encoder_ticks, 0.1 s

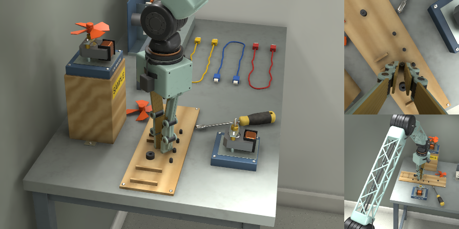R joints 16 47 90 0 43 115, 853 -239 31, 0 0 -100, -76 65 0, 15. Torso joints 145. Camera 623 938 841, 15 -84 -52, -98 -19 2
2231,2582,3075,2045,2536,3351,15,145

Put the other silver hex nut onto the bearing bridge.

2231,2584,3076,2045,2534,3351,8,145
